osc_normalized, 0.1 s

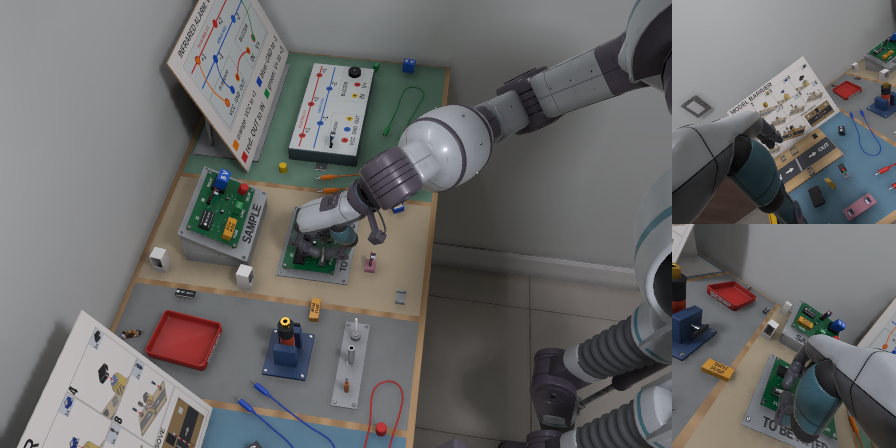R 582 -63 23, 1 0 -100, 100 -1 1, 0, tips 24 44 133, 27 70 135, 8 55 79. L 434 517 257, 0 0 -100, -100 0 0, 119, tips 21 13 152, 30 -130 154, 6 -130 154. Base. Camera 365 715 1091, 15 -62 -77, -97 -23 0

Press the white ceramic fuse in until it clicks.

[0.000, 0.000, 0.000, 0.000, 0.000, 0.000, 0.95, 0.000, 0.008, 0.001, 0.000, 0.000, 0.000, 0.000, 0.000, 0.000, 0.000, 0.000, 0.000, 0.000, 0.000, 0.000, -1.00, 0.000, 0.000, 0.000, 0.000, 0.000, 0.000, 0.000, 0.000, 0.000, 0.000, 0.000, 0.000]
